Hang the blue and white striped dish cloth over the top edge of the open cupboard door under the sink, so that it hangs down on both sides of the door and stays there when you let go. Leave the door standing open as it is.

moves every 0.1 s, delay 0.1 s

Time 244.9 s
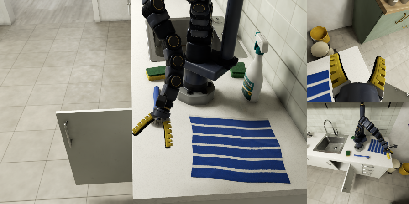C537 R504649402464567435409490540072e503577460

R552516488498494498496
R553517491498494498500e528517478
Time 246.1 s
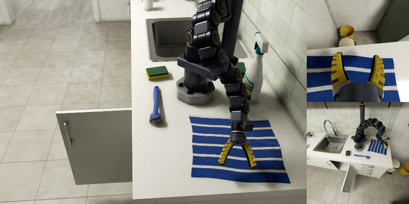C537 R567677404488560421401499514065e545605439

R506517509498499499497
R501509505
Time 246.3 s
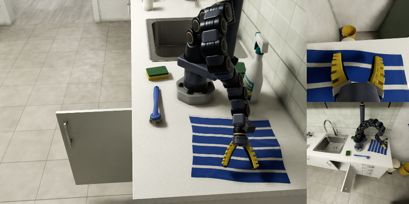C537 R569682406490559420401500512065e550610439

hold
hold
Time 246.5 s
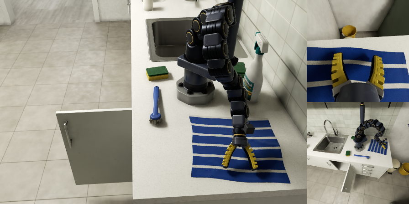C537 R569683407490558419401500512063e551613439

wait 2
R500501499
R500503499
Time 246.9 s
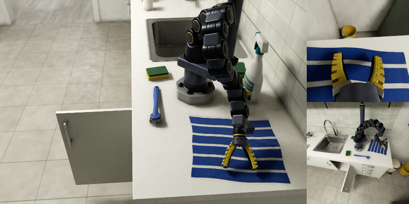C537 R569683407490558419401500512063e551613439

R500504499
R500504499
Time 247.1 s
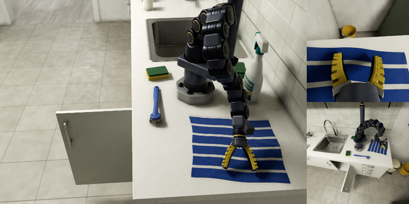C537 R569684407490558419401500512063e551613439

R500504499
R500505500
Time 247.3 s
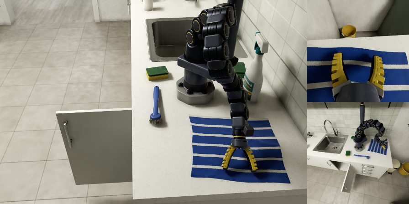C537 R569685406490558419401500512063e551614439

R500505500
R500505500
